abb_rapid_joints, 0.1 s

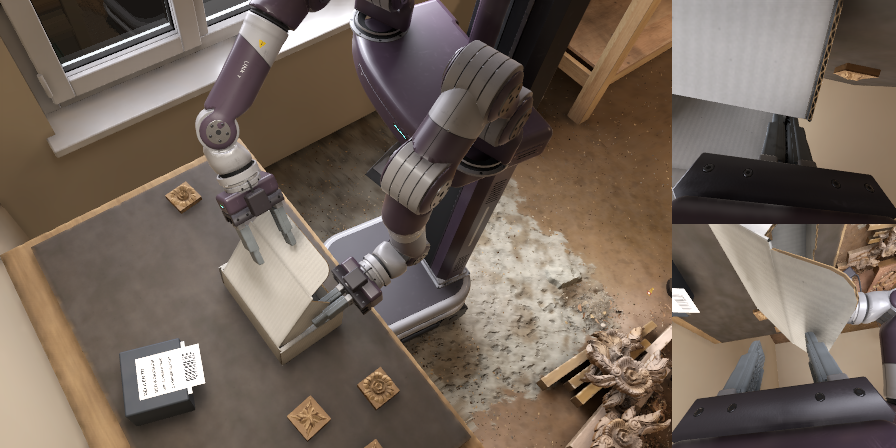R joints -29 46 16 66 -128 -50 75, 476 198 253, -12 63 -77, -98 -18 1, 55. L joints 23 37 79 81 -12 -95 -2, 438 298 120, 96 18 -21, -19 98 -2, 7. Torso joints 788. Base. Camera 627 662 1115, -27 -45 -85, -90 44 4
T_ROB_R: MoveAbsJ [-29.1,45.7,16.4,66.4,-127.8,-50.4,74.8], vmax, fine, tool0;
T_ROB_R: g_MoveTo 54.5;
T_ROB_L: MoveAbsJ [22.8,37.3,79.1,80.9,-12.0,-95.1,-2.4], vmax, fine, tool0;
T_ROB_L: g_MoveTo 6.6;
Set_torso [788.3];
Set_base [0.0,0.0,0.0];

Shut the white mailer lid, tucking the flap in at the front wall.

T_ROB_R: MoveAbsJ [-29.7,43.9,19.9,69.3,-124.0,-46.1,68.3], vmax, fine, tool0;
T_ROB_R: g_MoveTo 54.8;
T_ROB_L: MoveAbsJ [22.7,37.1,79.0,81.0,-11.8,-95.0,-2.3], vmax, fine, tool0;
T_ROB_L: g_MoveTo 6.0;
Set_base [-0.1,0.0,0.0];
